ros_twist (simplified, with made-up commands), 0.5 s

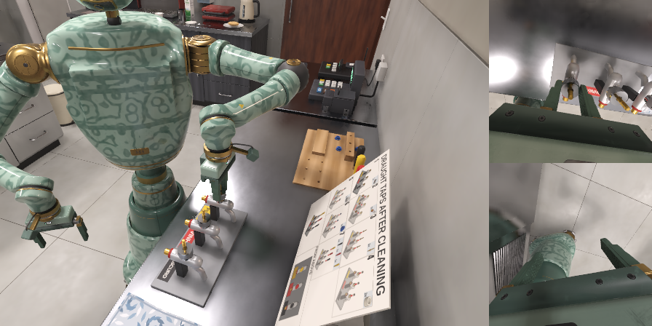R 327 -250 823, 0 0 -100, 0 -100 0, 110. L 432 224 1029, 0 0 -100, 83 -56 0, 32. Base. Camera 987 142 1561, -76 20 -61, 24 97 2

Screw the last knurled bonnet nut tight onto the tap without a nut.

right_twist: {linear: {x: 0.000, y: 0.000, z: 0.000}, angular: {x: 0.00, y: 0.00, z: 0.00}}
right_gripper: {position: 0.110}
left_twist: {linear: {x: 0.000, y: 0.001, z: 0.001}, angular: {x: 0.00, y: 0.00, z: -1.98}}
left_gripper: {position: 0.024}
cmd_vel: {linear: {x: 0.000, y: 0.000}, angular: {z: 0.000}}
